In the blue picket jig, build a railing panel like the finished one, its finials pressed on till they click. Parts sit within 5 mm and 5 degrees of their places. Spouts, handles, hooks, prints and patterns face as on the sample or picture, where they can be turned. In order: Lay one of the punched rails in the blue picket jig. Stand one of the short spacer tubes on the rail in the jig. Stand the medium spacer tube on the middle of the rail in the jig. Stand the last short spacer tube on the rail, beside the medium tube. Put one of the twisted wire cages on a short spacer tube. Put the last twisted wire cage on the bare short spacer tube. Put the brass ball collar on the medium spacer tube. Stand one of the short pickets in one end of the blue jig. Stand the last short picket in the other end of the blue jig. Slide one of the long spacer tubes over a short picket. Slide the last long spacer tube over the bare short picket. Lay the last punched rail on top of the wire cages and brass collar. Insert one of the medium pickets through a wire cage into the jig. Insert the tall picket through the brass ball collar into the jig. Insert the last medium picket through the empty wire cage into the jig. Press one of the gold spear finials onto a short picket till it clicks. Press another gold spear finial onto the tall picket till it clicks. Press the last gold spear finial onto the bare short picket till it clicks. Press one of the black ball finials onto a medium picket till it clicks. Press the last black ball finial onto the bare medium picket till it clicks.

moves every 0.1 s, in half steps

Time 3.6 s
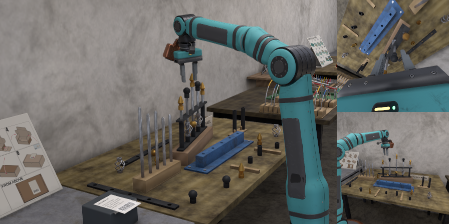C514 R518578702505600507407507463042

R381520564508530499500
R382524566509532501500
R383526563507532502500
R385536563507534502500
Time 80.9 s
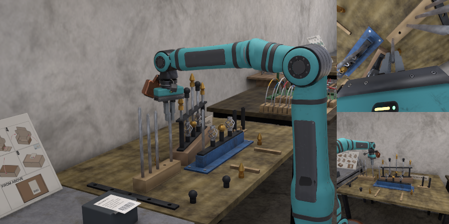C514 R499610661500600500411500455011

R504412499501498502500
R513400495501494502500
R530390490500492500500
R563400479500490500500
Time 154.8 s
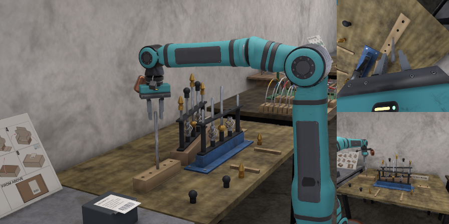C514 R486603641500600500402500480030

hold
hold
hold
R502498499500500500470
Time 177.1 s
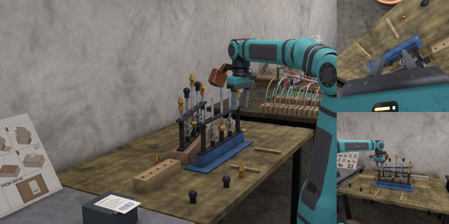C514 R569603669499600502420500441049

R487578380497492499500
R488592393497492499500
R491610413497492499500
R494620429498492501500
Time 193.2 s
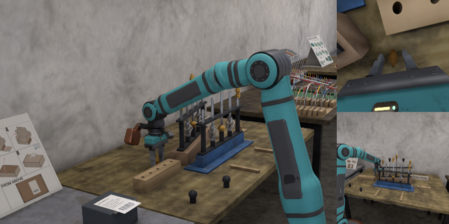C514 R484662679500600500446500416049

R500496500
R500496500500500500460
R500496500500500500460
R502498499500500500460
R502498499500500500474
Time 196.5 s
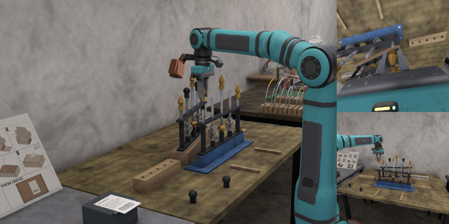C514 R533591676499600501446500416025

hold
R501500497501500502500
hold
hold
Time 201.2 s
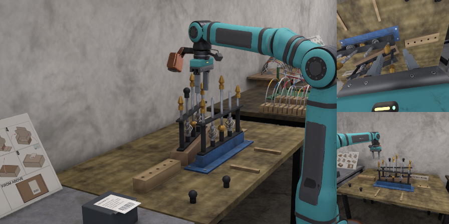C514 R531583668498600501446500416054

R480556383
R479568381
R479572381
R479572381
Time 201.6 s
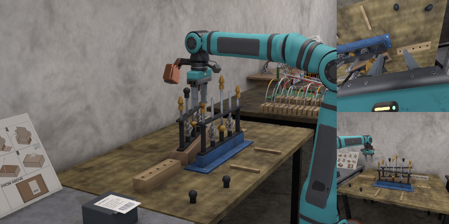C514 R527594648499600501446501416054

R481572383
R480572383
R480572383
R479572381498500501500
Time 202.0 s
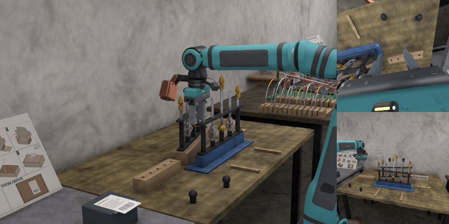C514 R524606629499600501446501416054

R479572381
R479572381497500499500
R480574383
R480578385
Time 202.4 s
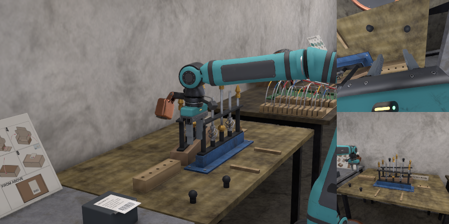C514 R520619609500600501446501416054

R482588395
R485598409
R489608435
R494608457
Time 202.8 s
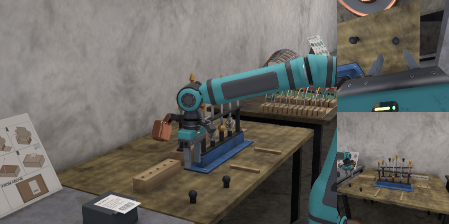C514 R517635593500600501446501416054

R497592477
R500568489
R500540496
hold
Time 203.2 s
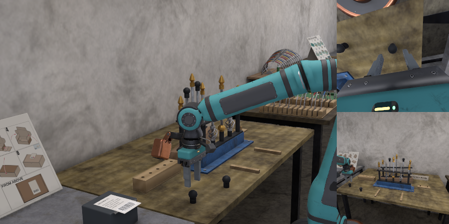C514 R517648590500600500446500416054

R500506500
hold
hold
hold
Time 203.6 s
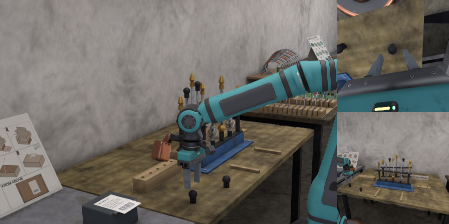C514 R517649591500600500446500416054

R503514501
R503534501
R503552501
R502556499
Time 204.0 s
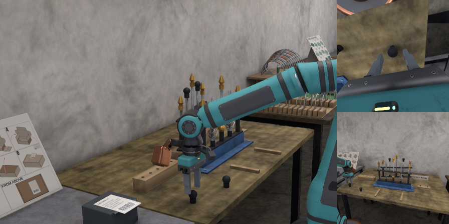C514 R517654591500600500446500416054

R502550499
R502538499
R500524500
hold
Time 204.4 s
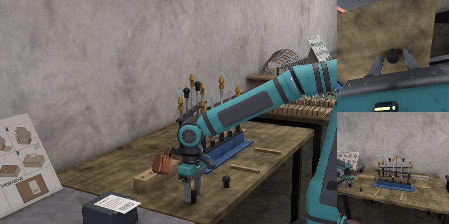C514 R517661591500600500446500416054

R502504499
hold
R502498499500500500460
R502498499500500500460
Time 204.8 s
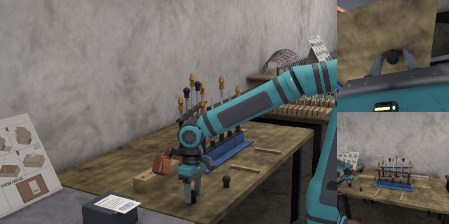C514 R517662591500600500446500416054

R502498499500500500460
R502498499500500500467
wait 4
R502474499
R501448502
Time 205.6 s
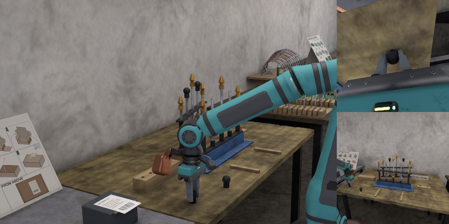C514 R517661591500600500446500416030

R503414507
R507392517
R510378530
R513374544
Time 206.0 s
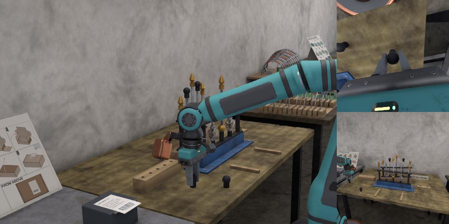C514 R517648593500600500446500416030

R518380562
R521390575
R525400591
R528410599
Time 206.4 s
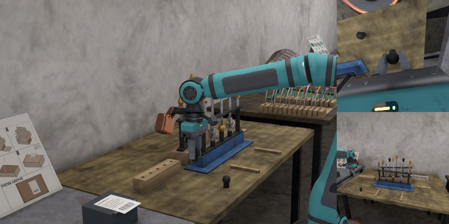C514 R520629603500600499446499416030

R531418606
R533422610
R532424612
R532424612
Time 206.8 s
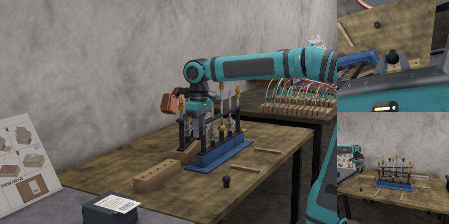C514 R525613623499600499446499416030

R532426612
R531426610
R531426610
R532426612
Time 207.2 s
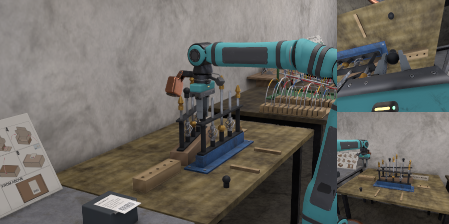C514 R530602639499600499446499416030

R532424612
R532424612
R532424612
R532426612
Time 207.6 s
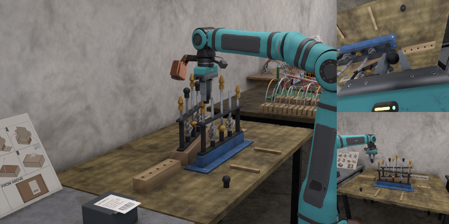C514 R535588660499600500446499416030

R532426612
R531426610
R532432612
R532448612
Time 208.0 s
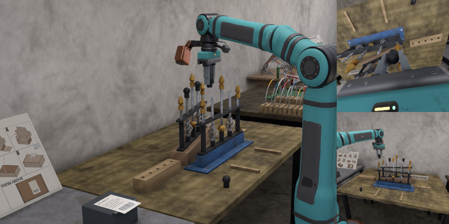C514 R540576679500600500446499416030

R527494595
R522540571
R513560538
R506556515
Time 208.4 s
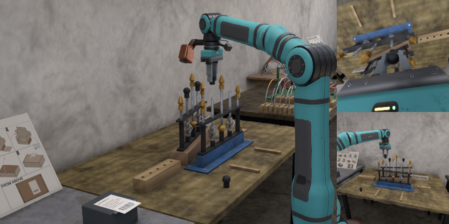C514 R544579694500600500446500416030

R503534501
R501518497
hold
hold
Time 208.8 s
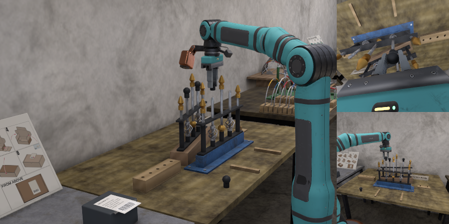C514 R544584694500600500446500416030

hold
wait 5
R499514496
R499532496503500501500
R499542496
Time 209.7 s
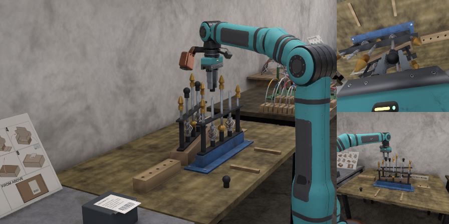C514 R544586694500600500446500416030

R501542497
R501536497
R501534497
R501530497
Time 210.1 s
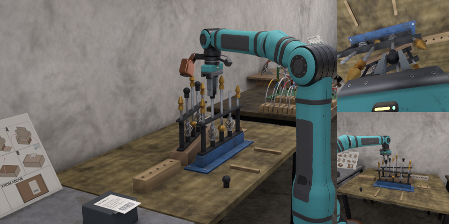C514 R544593694500600501446501416030

R501528497
R501526497
R500534500
R498536501
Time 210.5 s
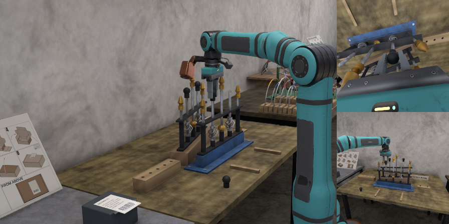C514 R544595693499600501446501416030

hold
hold
R500530500
R502516499
R502502499
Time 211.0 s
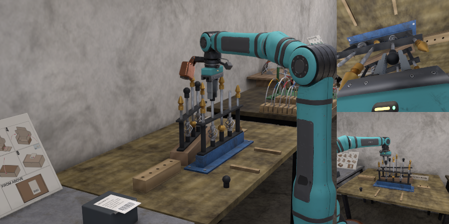C514 R544595694499600502446501416030

R502494499
R501486497
R503484497
hold
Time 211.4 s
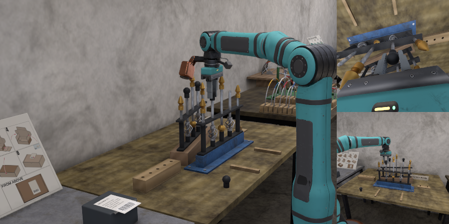C514 R544594694499600501446501416030

R501488497
hold
hold
R501496497
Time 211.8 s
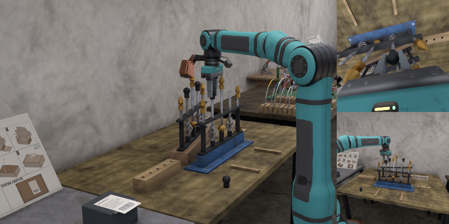C514 R544594694499600501446501416030

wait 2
R501476497
R501456497
R501442497
R501446497
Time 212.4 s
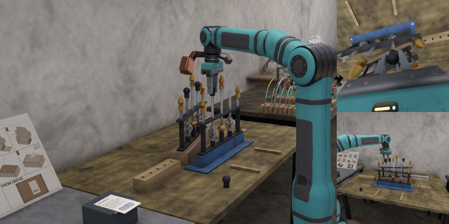C514 R544589694499600501446501416030

R499460498
R499476498
hold
R501494497
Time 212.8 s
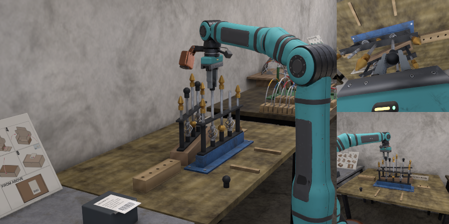C514 R544584694500600501446501416030

hold
hold
R501512497
R501530497
R501546497
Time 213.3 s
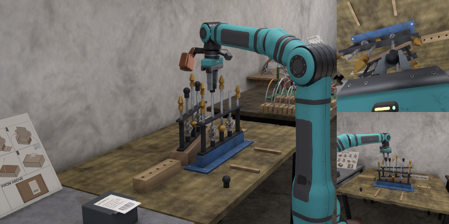C514 R544586694499600501446501416030

R501548497
R500540496
R501528497
R501516497
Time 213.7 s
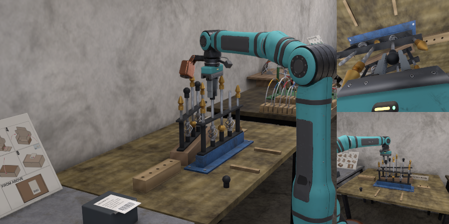C514 R544594694500600501446501416030

R499508498500500500516
hold
hold
R501498497
R501494497
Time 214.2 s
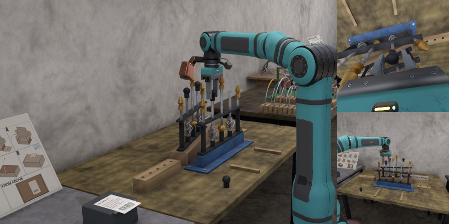C514 R544595694500600501446501416046

R501474497
R501448497
R501414491
R502398478500500500508
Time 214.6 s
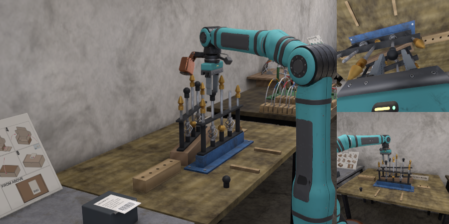C514 R544589694500600501446501416046

R504424445
R507470409
R508520385
R510552378
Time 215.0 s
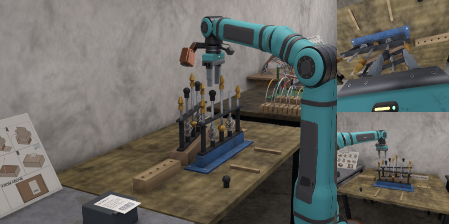C514 R544580684500600501446501416054

R509570380
R509576382
R509576382
R509576382
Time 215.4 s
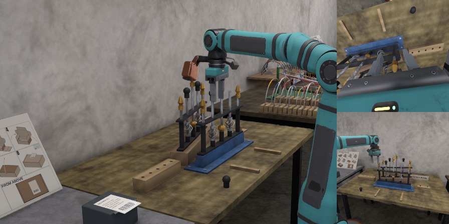C514 R546593662500600501446501416054

R509576382498500501500
R509578382
R510580384
R510582389
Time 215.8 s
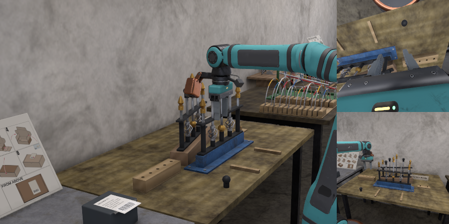C514 R548607643500600501446501416054

R509590398
R507600409
R507614424
R506622439
